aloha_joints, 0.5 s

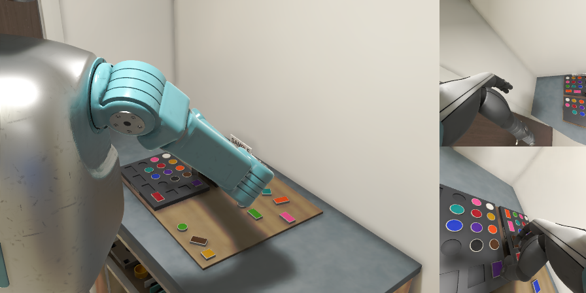R joints 27 40 -42 95 18 -62 44, 503 -280 54, 1 -5 -100, 100 -6 1, 17, tips 17 24 107, 17 69 108, 6 43 74. L joints 117 1 -59 70 66 -113 60, 473 -8 598, 0 0 -100, -100 0 0, 96, tips 15 12 123, 21 -106 124, 4 -106 125. Torso joints 437. Base. Camera -668 -440 830, 86 7 -51, 10 -99 3
[2.039, 0.017, -1.033, 1.221, 1.148, -1.971, 1.056, 1.00, 0.015, 0.012, 0.123, 0.021, -0.106, 0.124, 0.004, -0.106, 0.125, 0.468, 0.697, -0.726, 1.663, 0.310, -1.078, 0.768, 0.18, 0.017, 0.024, 0.107, 0.017, 0.069, 0.108, 0.006, 0.043, 0.074, 0.437, 0.000, 0.000, 0.000]

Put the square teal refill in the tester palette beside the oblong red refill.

[2.040, 0.017, -1.033, 1.220, 1.148, -1.971, 1.055, 1.00, 0.015, 0.012, 0.123, 0.021, -0.106, 0.124, 0.004, -0.106, 0.125, 0.398, 0.995, -0.670, 1.535, 0.743, -0.728, 0.430, 0.18, 0.017, 0.024, 0.106, 0.017, 0.069, 0.107, 0.006, 0.043, 0.074, 0.437, 0.000, 0.000, 0.000]
